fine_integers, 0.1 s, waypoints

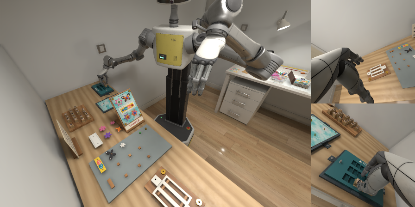R 312 -623 64, -1 0 -100, 95 -31 -1, 11, tips 15 31 134, 16 69 136, 7 49 68, -11 46 60. L 592 356 474, 0 0 -100, -100 0 0, 104, tips 9 10 133, 25 -112 135, 7 -113 135, -11 -113 131. Base. Camera 1015 451 712, -65 -43 -63, -52 85 -4
31199,-62338,6412,-25345,-18466,105,1123,1543,3149,13405,1629,6928,13581,703,4856,6778,-1113,4632,6030,59246,35577,47415,22203,-22192,-29,10370,877,990,13309,2491,-11246,13485,652,-11256,13531,-1134,-11320,13130,0,0,0

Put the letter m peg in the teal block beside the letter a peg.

39007,-60310,8947,-25251,-18586,107,961,1539,3223,13405,1624,6973,13481,709,4703,7681,-1107,4348,6978,59266,35634,47394,22205,-22195,-13,10370,877,990,13309,2491,-11246,13485,653,-11256,13531,-1134,-11320,13130,0,3,0
